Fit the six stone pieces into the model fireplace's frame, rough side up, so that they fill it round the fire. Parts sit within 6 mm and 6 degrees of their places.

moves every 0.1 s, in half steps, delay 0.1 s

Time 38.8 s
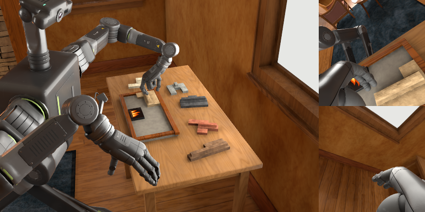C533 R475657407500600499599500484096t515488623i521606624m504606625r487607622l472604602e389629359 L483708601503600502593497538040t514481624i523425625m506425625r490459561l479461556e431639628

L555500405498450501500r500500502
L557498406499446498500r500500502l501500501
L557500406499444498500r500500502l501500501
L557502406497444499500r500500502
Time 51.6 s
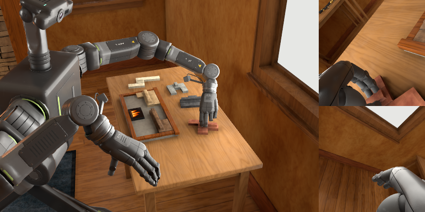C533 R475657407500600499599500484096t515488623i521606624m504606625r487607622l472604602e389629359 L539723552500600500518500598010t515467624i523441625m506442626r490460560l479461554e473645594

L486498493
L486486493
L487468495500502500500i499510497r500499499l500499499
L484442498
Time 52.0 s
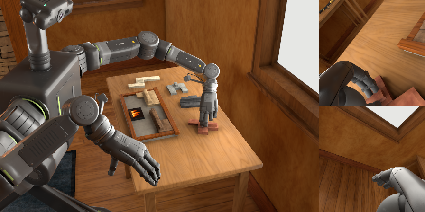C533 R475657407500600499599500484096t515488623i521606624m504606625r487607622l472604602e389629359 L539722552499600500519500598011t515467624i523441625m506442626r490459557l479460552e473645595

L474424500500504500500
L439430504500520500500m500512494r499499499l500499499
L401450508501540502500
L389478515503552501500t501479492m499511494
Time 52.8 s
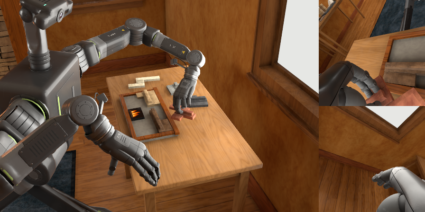C533 R475657407500600499599500484096t515488623i521606624m504606625r487607622l472604602e389629359 L511705556500600500560500580011t515467624i523441625m506442625r490458556l478458551e460635610

L398500516501558502500
L393500515501558502500
L392502516501558502500
L394508517501550502500t501481493i499508497
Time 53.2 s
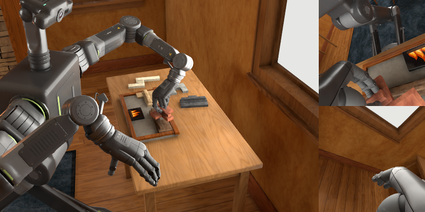C533 R475657407500600499599500484096t515488623i521606624m504606625r487607622l472604602e389629359 L490705559500600500588500548011t515467624i523441625m507441626r490458556l478458551e453634616

L404516515501540502500
L433526511501522502500
L464532507501508502500e527504482
L485524504
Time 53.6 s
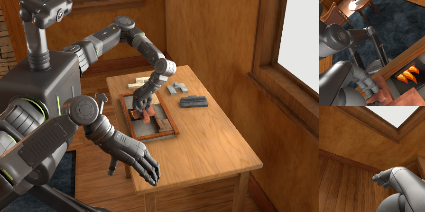C533 R475657407500600499599500484096t515488623i521606624m504606625r487607622l472604602e389629359 L472709562500600501598499520011t515467624i523441625m507441626r490458556l478458551e447636620

hold
hold
hold
hold
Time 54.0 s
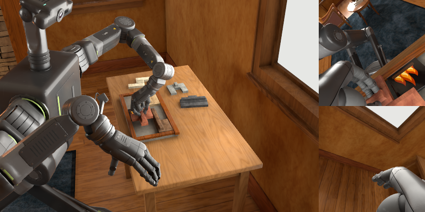C533 R475657407500600499599500484096t515488623i521606624m504606625r487607622l472604602e389628359 L470712562500600501598500520011t515467624i523441625m507441626r490458556l478458551e447636620

hold
hold
L497500503
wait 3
L494506502
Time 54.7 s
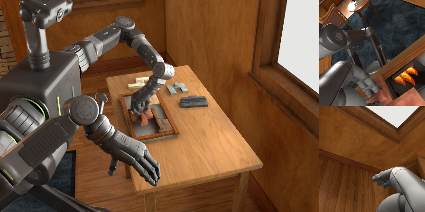C533 R475657407500600499599500484096t515488623i521606624m504606625r487607622l472604602e389629359 L470712562500600501598500520011t515467624i523441625m507441626r490458556l478458551e447637620

L494514502497498499500
L494516502
L496512502
L496510502
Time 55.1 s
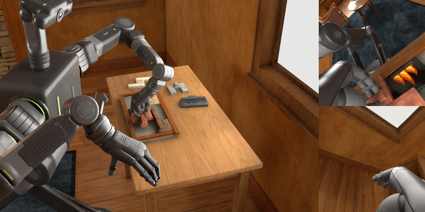C533 R475657407500600499599500484096t515488623i521606624m504606625r487607622l472604602e389629359 L470714562500600499598500521011t515467624i523441625m507441626r490458556l478458551e446637621

L496508502
L496510502
L496510502
L496506502
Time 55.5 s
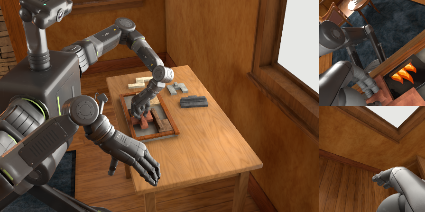C533 R475657407500600499599500484096t515488623i521606624m504606625r487607622l472604602e389629359 L470717562500600499598500521011t515467624i523441625m507442626r490458556l478458551e447638620

hold
hold
L498502501500498500500
L500502500
hold
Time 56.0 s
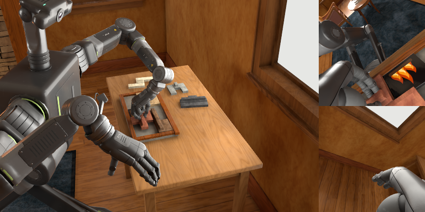C533 R475657407500600499599500484096t515488623i521606624m504606625r487607622l472604602e389629359 L470717562500600499598500521011t515467624i523441625m507442626r490458556l478458551e447638620

L498504501
L496504502
L494502502
hold
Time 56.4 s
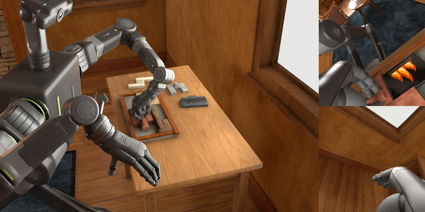C533 R475657407500600499599500484096t515488623i521606624m504606625r487607622l472604602e389629359 L471718562500600499598500522011t515467624i523441625m507442626r490458556l478458551e448638620

hold
L496500502
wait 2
L494500501501502497500
L492500501
L492502506
